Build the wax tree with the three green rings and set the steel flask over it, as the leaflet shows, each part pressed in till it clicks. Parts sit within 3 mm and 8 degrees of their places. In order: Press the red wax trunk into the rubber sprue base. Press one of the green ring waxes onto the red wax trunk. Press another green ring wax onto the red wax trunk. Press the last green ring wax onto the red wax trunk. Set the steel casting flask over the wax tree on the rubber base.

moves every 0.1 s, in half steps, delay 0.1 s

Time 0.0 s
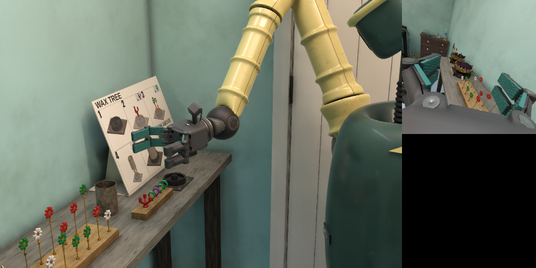C517 R472591506426508433433496574112e569498606

hold
R500496500
R500486500e500486500
R501474498e498472499
R501462498e500462500
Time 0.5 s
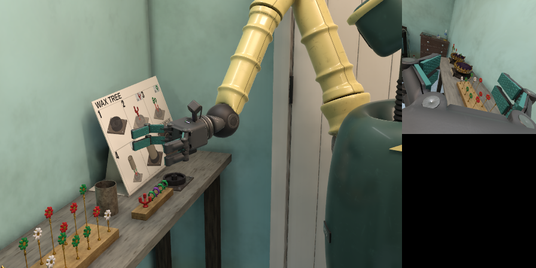C517 R472587506426508433433496574112e570495606

R501452498e508458501
R500448500e510456502
R500454500e504458501
R500460500e498458499
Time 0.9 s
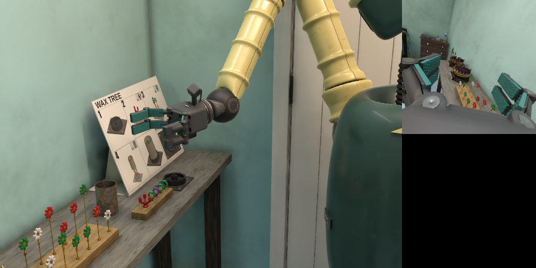C517 R472578506426508433433496574112e571488606

R501458498e500458500
R501456498e502458501
R500458500e500460500
R500462500e498460499
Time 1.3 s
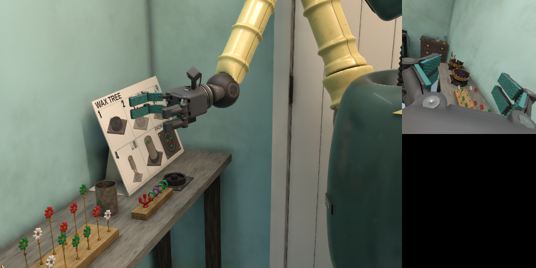C517 R472569506426508433433496574112e571479606

R500462500e496460499
R501458498e498458499
R501458498e498458499
R500460500e498460499
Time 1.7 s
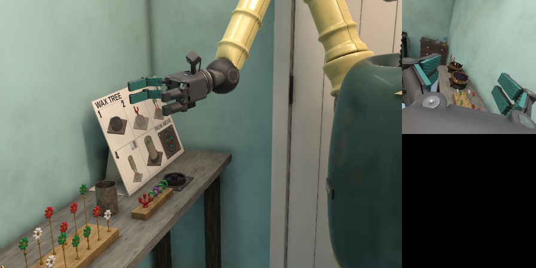C517 R472559506426508433433496574112e571467606

R500464500e494460498
R501474498e488466498
R501488498e490482498
R498498499
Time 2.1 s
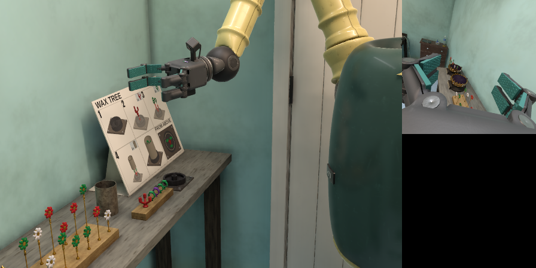C517 R472553506426508433433496574112e570461606

hold
hold
hold
hold
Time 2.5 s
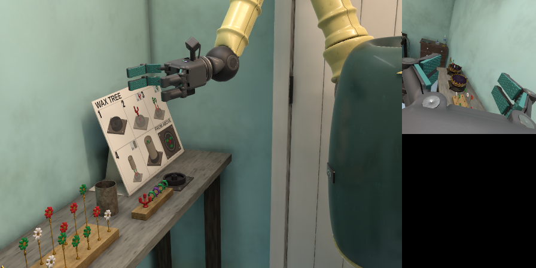C517 R472553506426508433433496574112e569460606

R501500498
R501504498499500497500
R499510496500498494500e499500497
R500516494500496489500e496500494
R499520491499496485500e494500494
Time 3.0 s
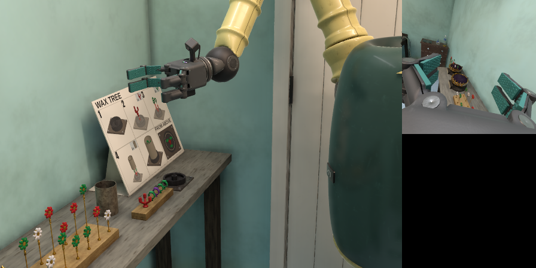C517 R472555505427510433432498573112e568460605

R499528491498496482500e491500490
R499534491497496478500e488500487
R499540491499498474500e486498486
R501544492500498470500e484498486
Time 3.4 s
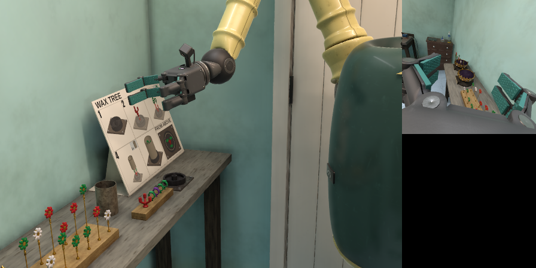C517 R472562503431519430431510571112e565460603

R503550492499498468500e482500485
R501556496500500464500e481500482
R501562498504502461500e480500480
R502564501504504459500e478502479
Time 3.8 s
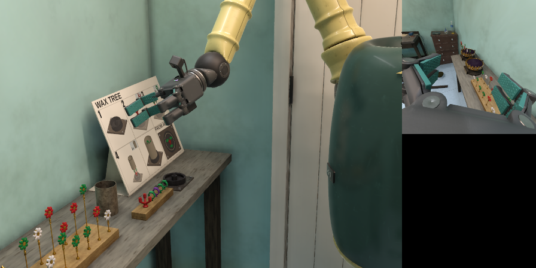C517 R472573502438536430436528571112e561461599

R502566507504508459500e478502479
R502568513507510458500e477502477
R504570518509514457500e475502476
R503570522513518458500e473502475
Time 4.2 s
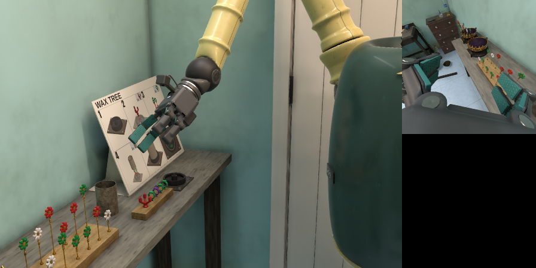C517 R473589504449557436452543576112e555461594

R501568528514522461500e473504473
R500568534516524461500e472504471
R498562540517528464500e472504471
R497558544519532466500
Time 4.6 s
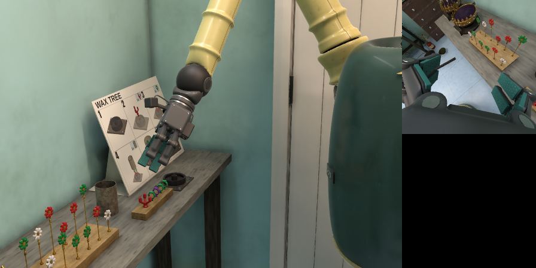C517 R473602510458575448476546586112e550462590

R498556548520534469500e472508471
R492550550521536476500e473508469
R492544552524536481500e473508469
R488540555525538484500e472508466
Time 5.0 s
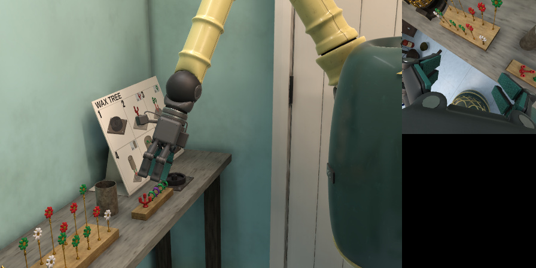C517 R472616522467590473512533594112e542465583

R487534555524538487500e474508467
R487528555522538491500e476508468
R485520554523536496500e477508468
R484516550522534499500e479508471
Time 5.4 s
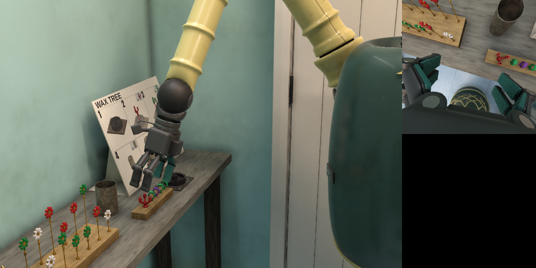C517 R469622534471596495538516591112e538467579

R484512545520532503500e479508471
R482508543519530505500e480508472
R484504539517528506500e482508474
R483502534516524508500e485508477
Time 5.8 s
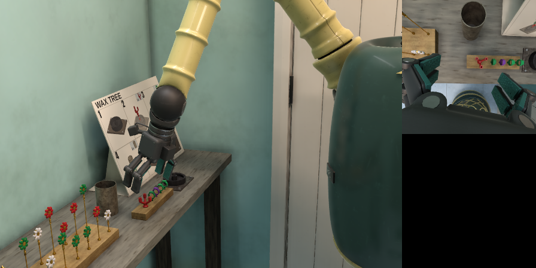C517 R465625545471594519562503579112e532469573

R485500529514520509500e486508480
R487500523512518509500e487506483
R489498519510514508500e489506483
R490498516508510507500e492504487
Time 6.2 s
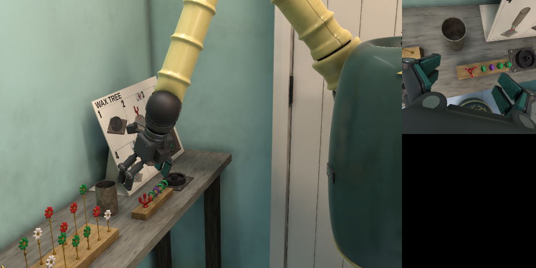C517 R462625551470590531572500569112e530470571

R494498511507508505500e495504492
R495498507505506504500
hold
hold
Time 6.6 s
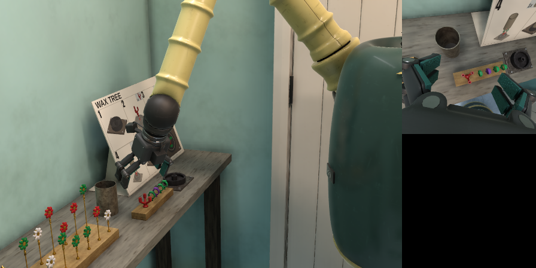C517 R460625554468587538577500564112e528471569

hold
R504520499500500500460
R506538500500500500460
R504538499500500500460
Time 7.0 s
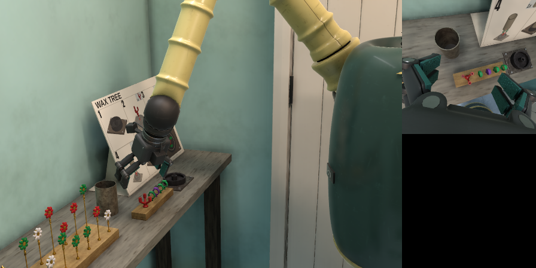C517 R460627554468587538577500564110e527472567

R504530499500500500460
R504524499500500500470
R502524501
R498524499
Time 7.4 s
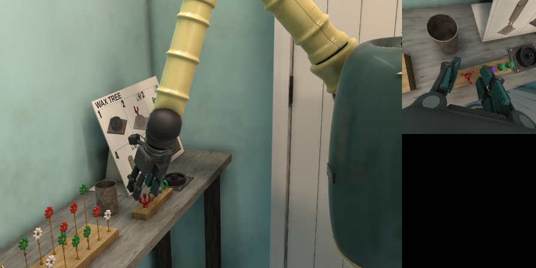C517 R461635554468587538577500564040e521477564

R500520500
R500512500
R500504500
hold
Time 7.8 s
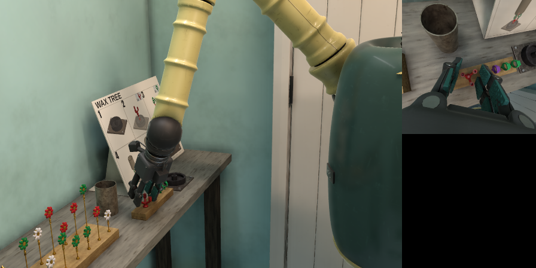C517 R461639554468587538577500564040e519479563

R501500498500500500460
hold
hold
hold
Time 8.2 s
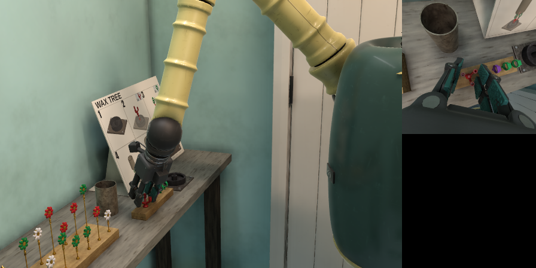C517 R461639554468587538577500564031e519479563

R500498500
R500490500
R500482500
R502470501
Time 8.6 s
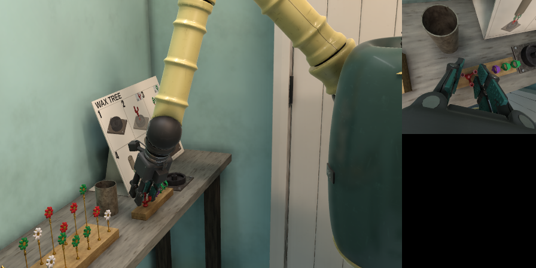C517 R461637554468587538577500564031e520477564

R503460503
R508446518
R514442539
R522460568
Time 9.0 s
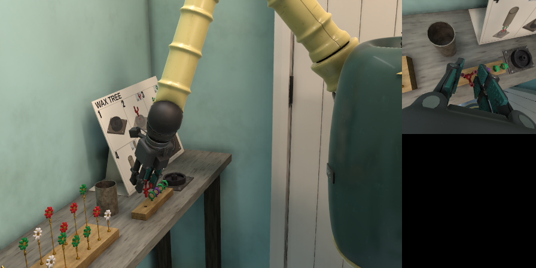C517 R462626558468587538577500564031e530470571

R527486589e540482555
R530500598e533488555
R532500599e534492559
R533500597
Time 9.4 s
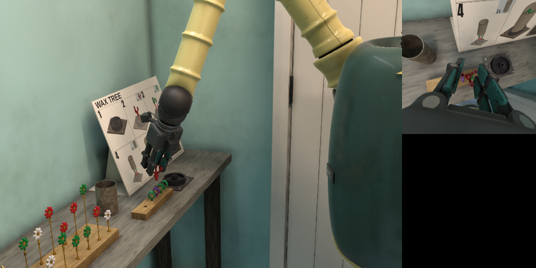C517 R468624576468587537577500564031e536468581

R533502597
R530510594
R528520587
R522528568
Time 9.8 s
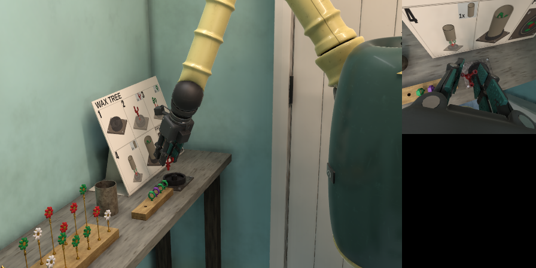C517 R476626600468587537577500564031e545469600

R514526543
R508516520
R502504505
hold
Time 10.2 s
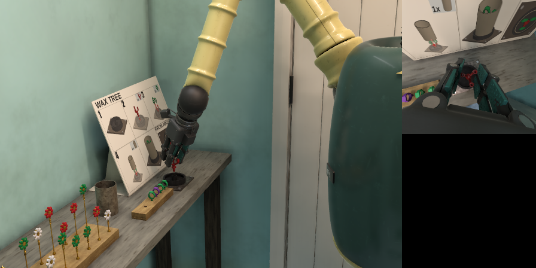C517 R478630606468587538577500564031e545472606

hold
R500512500498498499500
R500524500496496501500
R500526500496496501500
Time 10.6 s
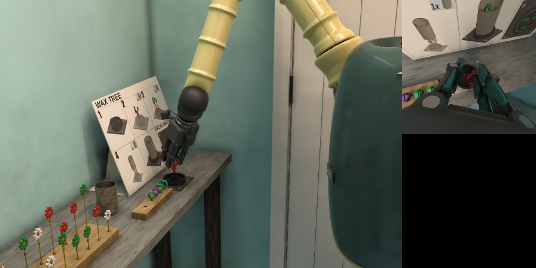C517 R478633606468588536576501565031e544474609

R500522500e486516514
R501518498
R499518497
R500512500
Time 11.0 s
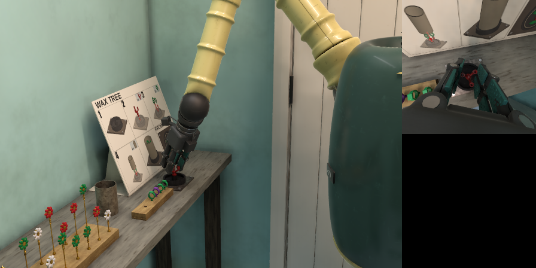C517 R478637606468588535575501566031e541477611

hold
hold
R500506500500500500515
R500506500500500500513
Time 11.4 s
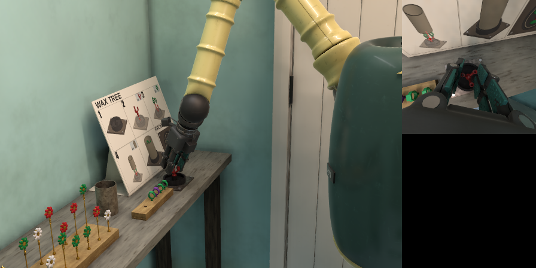C517 R478637606467588535576502566033e541477612

hold
hold
R501486498
R501468498
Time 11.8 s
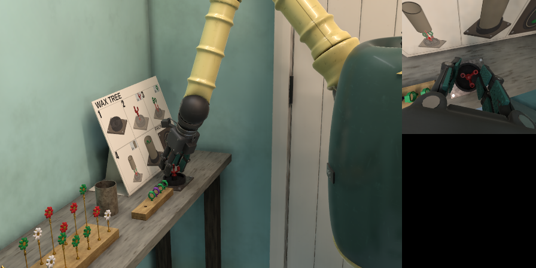C517 R478637606467588535575502566044e541477611

R498454493500496500500
R495446485500490500500
R491458473501482498500
R486480463501474498500e508482473
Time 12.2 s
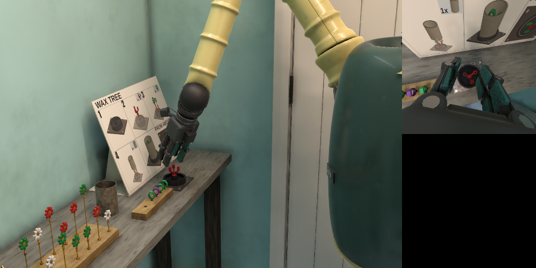C517 R477627603465588533570501571044e548469605

R482496455501468498474
R481502453501466498500
R482506451501466498500
R480514448498466499500
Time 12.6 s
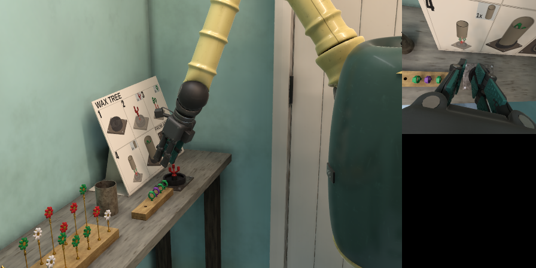C517 R473627594460588525553500585018e547469602

R481520453498472499500
R486524463500480500500
R490518475500488500500
R496508488
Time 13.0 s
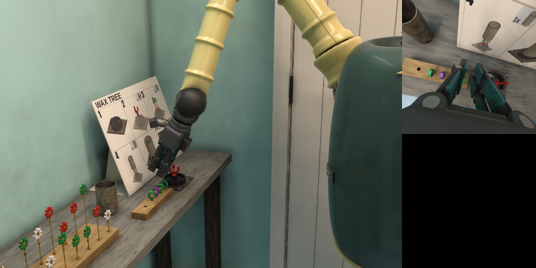C517 R469632584457589517536499593018e541473605

hold
hold
hold
R500500500500498500500
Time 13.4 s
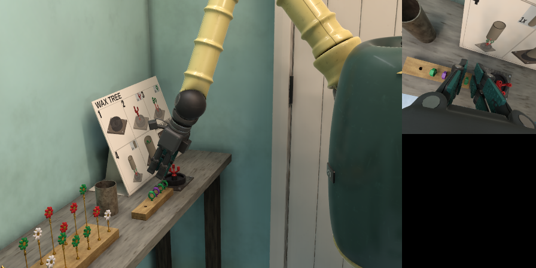C517 R469632584457589516535500594018e541474605

hold
hold
R501508503500500500497
R501518503
